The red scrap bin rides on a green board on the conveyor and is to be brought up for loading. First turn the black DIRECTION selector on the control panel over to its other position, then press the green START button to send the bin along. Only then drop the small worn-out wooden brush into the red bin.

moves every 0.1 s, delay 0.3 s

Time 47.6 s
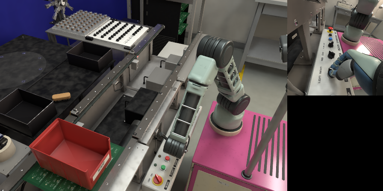C540 R537740435469588535583507556004t513531604i516547606m503548605r489541603l476542592e570617454

R501497499501503501500
hold
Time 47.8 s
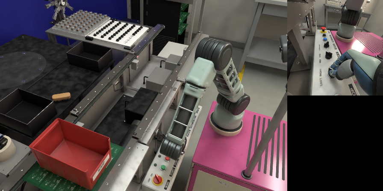C540 R537740435471585543589508545004t513531604i516547606m503548605r489541603l476542592e568618452

hold
Rt501509497i501494498m500498499
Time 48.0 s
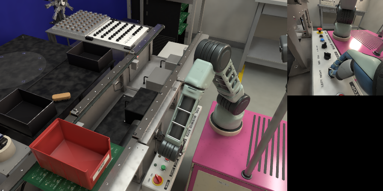C540 R537740435471585545590508542004t513531604i516547606m503548605r489541603l476542592e568619452

Rt501500500i500499500m499500500
Rt500498500i500502500m500501500r500502500l500502500
Rt500497500i499503500m500503500r500503500l500503500
Rt500497500i499504500m501504500r500505500l500505500
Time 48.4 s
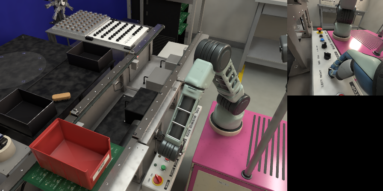C540 R537740435471585545590508542005t513530605i517548606m504549605r489541603l476542592e568619452

Rt500493500i500508500m500507500r500508500l500511500
Rt500495500i501506499m500505500r500511500l500513500
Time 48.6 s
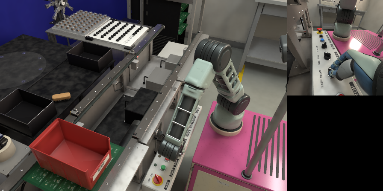C540 R537740435471585545590509542008t513529605i516549606m503550606r489542602l476543592e568618452

Rr500508499
Rr500507500
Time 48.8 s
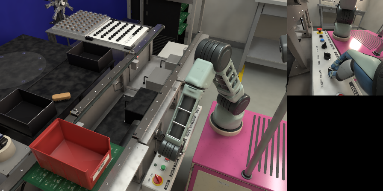C540 R537740435471585545590509542012t513527605i516552606m504552605r489545602l476546592e568618452

Ri501500500
hold
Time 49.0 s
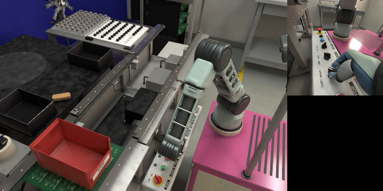C540 R537740435471585545590509542020t513523605i516556606m503556605r489552602l476555592e568618452

R501498500
R501494500500499500500
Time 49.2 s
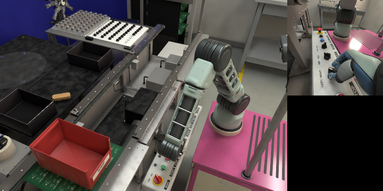C540 R537740435471585545590509542021t513523605i517557605m503556605r489555602l476558592e568618452

R502490500500497500500
R502485499499494499500
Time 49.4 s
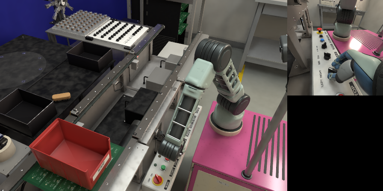C540 R537740435471585545590509542021t513522605i518556605m503556605r489556602l476558592e568618452

R502480496499489497500
R500482492499484496500e514492501
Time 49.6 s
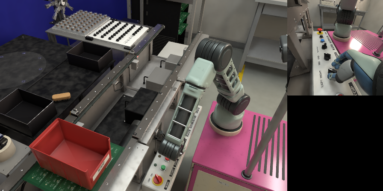C540 R537738435470585544589508544021t513522605i518556605m503556605r489557602l476558592e570617453

R497489487499478495500
R494495483498474495500
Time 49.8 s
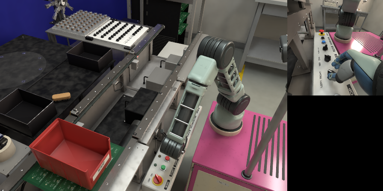C540 R537734434469586541586507551021t513522605i518556605m503556605r489557602l476558592e572615455

R492498480498472494500
R492499479498471494500
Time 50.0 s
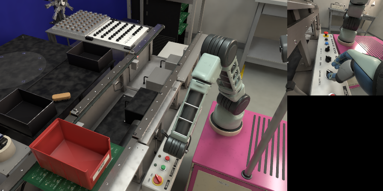C540 R536731431466587535577504564021t513522605i518556605m503556605r489557602l476558592e575614454

R492500480498471494500
R491499480498470494500
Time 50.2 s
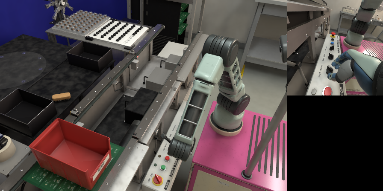C540 R534731426464590526562502579021t513522605i518556605m503556605r489557602l476558592e575614453

R491499479498470493500
R491499480498471493500
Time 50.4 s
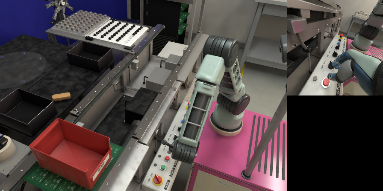C540 R532731421464592516543501590021t513522605i518556605m503556605r489557602l476558592e575614453

R491499480498471494500
R492499481498473495500
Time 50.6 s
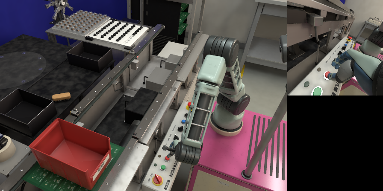C540 R530731417466594507521500598021t513522605i518556605m503556605r489557602l476558592e576614453

R492499483498475495500
R493503485498477495500
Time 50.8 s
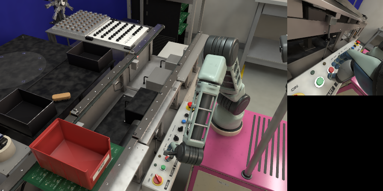C540 R528732412471596499499501600021t513522605i518556605m503556605r489557602l476558592e576614454

R494508488498481496500
R495514492499486497500
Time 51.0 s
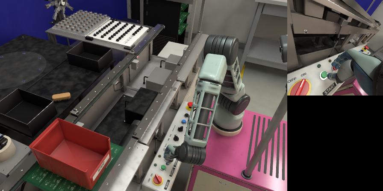C540 R527732407476597492480503598021t513522605i518556605m503556605r489557602l476558592e576614455

R497517496499491498500
R499517499499495499500
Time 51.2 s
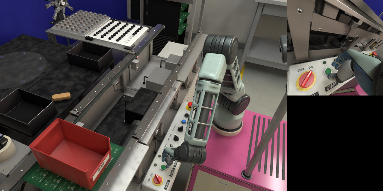C540 R525734404481597487466505594021t513522605i518556605m503556605r489557602l476558592e574614455

R500514501500497500500
R500508501
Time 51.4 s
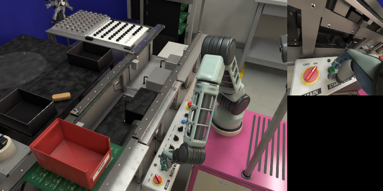C540 R524738403483598486459506591021t513522605i518556605m503556605r489557602l476558592e572615454

hold
hold
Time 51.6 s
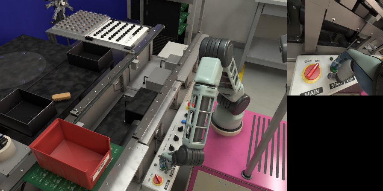C540 R524741403484598485456506590021t513522605i518556605m503556605r489557602l476558592e571617453

hold
hold
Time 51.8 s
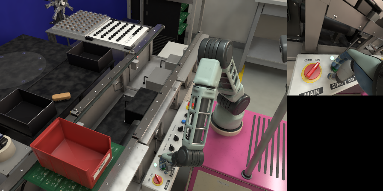C540 R524742404484598485456506590021t513522605i518556605m503555605r489557602l476558592e570617453

hold
R503487502499501503500t500495500i500505500m500507501r500505500l501505500
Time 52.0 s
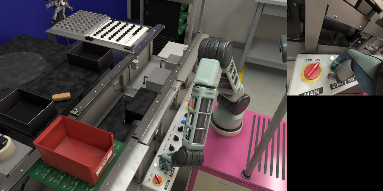C540 R524742404484598485456506590021t513522605i518556605m503555605r489557602l476558592e570617453

R506474505498502507500t500487500i500513500m500516501r500510500l500513500
R508465507498503509500t500484500i500516500m500518500r500516500l500516500
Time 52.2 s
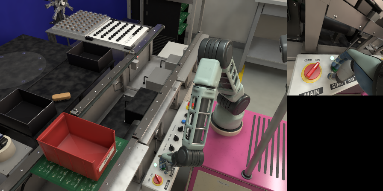C540 R524742404484598485456506590021t513522605i518556605m503555605r489557602l476558592e570617453

R508461508499504509500r500511500
R507459509499503509500m500505500r500508500
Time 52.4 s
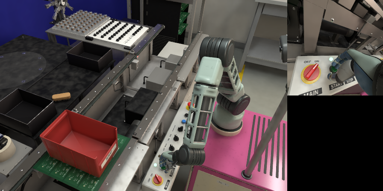C540 R525736405479596484457505590031t513518605i518561605m503562606r489561602l477564592e575614455

R506460510499502508500
R504459510499502506500m500499500
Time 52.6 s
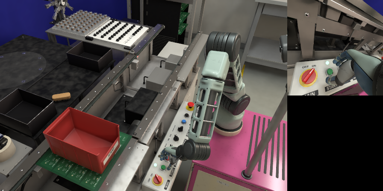C540 R526728406472595484459504591051t513508605i518571605m503573605r489571603l476574592e581610459

R503459510499502505500t500499500
R502460510499502505500
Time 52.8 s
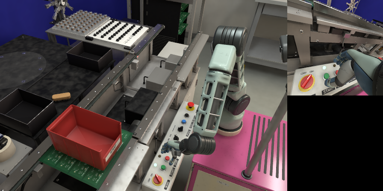C540 R527719408466592483461502592055t513506605i518573605m503574605r489574603l476575592e588606463

R501460510500502505500
R499460511500502504500
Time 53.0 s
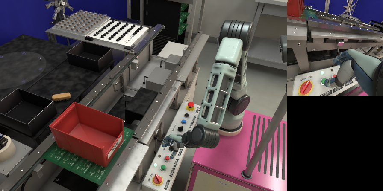C540 R528710411462591483462501592055t513505605i518573605m503573605r489574603l476575592e594603468

R497461512499502503500
R496461513499501503500
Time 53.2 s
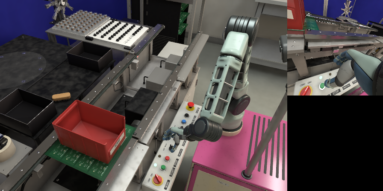C540 R528701413459589483463500593055t512505605i518573605m503573605r489574603l476575592e600601472

R495461513500501503500
R493461513500501503500
